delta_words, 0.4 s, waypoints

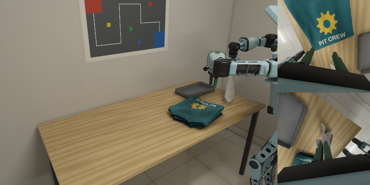R 794 507 1685, 0 100 0, 98 0 -21, 6. L 559 540 1433, 0 100 0, -10 0 99, 60. Base. Camera 779, -1 39 92, 100 2 0

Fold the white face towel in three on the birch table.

R right 6 up 28 open 1 L right 0 B500500500
